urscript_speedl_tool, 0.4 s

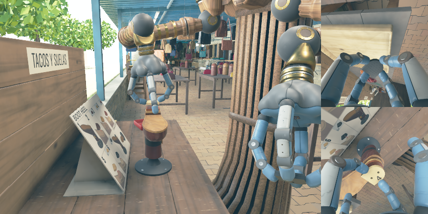R -28 172 858, 12 99 2, 99 -13 9, 40, tips 0 -33 164, 115 0 177, 0 27 163, -115 0 177. L 233 204 368, -24 81 -53, 62 55 55, 44, tips 0 31 177, 30 0 177, 0 -32 178, -29 0 178. Camera 433, 0 22 98, 100 0 0

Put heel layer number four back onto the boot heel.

speedl(in_tool([0.001, -0.001, 0.016, 0.00, 0.00, 0.00]), a=5) # right
rq_move(222) # right
set_thumb([0.000, 0.000, 0.000]) # right
set_index([0.000, 0.000, 0.000]) # right
set_middle([0.000, 0.000, 0.000]) # right
set_ring([0.000, 0.000, 0.000]) # right
speedl(in_tool([0.000, 0.000, 0.000, 0.00, 0.00, 0.00]), a=5) # left
rq_move(217) # left
set_thumb([0.000, 0.000, 0.000]) # left
set_index([0.000, 0.000, 0.000]) # left
set_middle([0.000, 0.000, 0.000]) # left
set_ring([0.000, 0.000, 0.000]) # left
